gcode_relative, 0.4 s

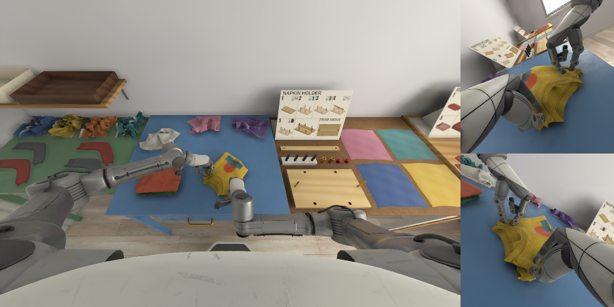R 421 -1 801, 11 14 -98, 99 -5 10, 0, tips 17 39 134, 17 64 135, 7 47 79, -11 43 69. L 516 119 804, -10 -13 -99, -32 94 -9, 0, tips 17 -38 134, 18 -60 135, 7 -47 79, -11 -44 70. Base. Head 0 54. Camera 127 1 1529, 58 0 -81, 0 -100 0

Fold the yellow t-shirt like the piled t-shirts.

T1 G91 G1 X-9.5 Y-13.9 Z-0.8 A-0.1 B-0.2 C5.2 S1.4
T2 G91 G1 X-22.3 Y-5.2 Z0.8 A-0.2 B0.1 C4.6 S1.0
